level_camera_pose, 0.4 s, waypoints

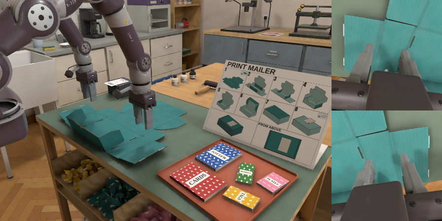R -86 426 843, 2 100 2, 67 0 -75, 46. L -351 427 1111, 2 100 1, 74 -1 -67, 46. Base. Camera 524, -1 41 91, 100 2 0
R479607461502600502567500425046 L412607528502600501574499433046 B500500500

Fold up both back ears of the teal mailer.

R495622465501600500570499429000 L417622544501600500571500429000
